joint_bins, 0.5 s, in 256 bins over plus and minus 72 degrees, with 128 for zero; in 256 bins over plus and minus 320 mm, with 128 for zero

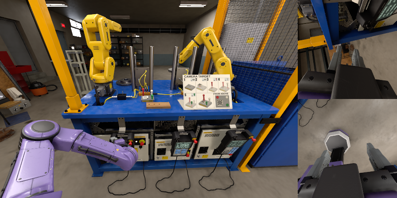R joints 170 30 35 77 21 -140 77, 430 -270 1196, 0 0 -100, 1 -100 0, 94. L joints 123 63 33 133 -91 -145 86, 438 426 842, 40 86 -33, -39 -17 -91, 28. Torso joints 606. Base. Camera 133 39 1354, 82 38 -44, 42 -91 0

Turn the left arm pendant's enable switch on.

128 128 128 128 128 128 128 255 115 119 113 121 106 123 118 85 128 128 128 128
